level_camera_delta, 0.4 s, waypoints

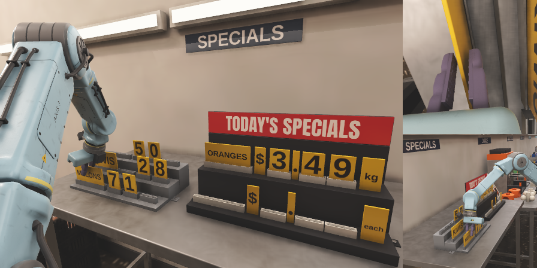R -402 283 741, -39 90 19, 45 1 89, 16. Base. Camera 357, -1 22 98, 100 3 0

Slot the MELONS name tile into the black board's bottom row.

R499486499500500500484 B500500500
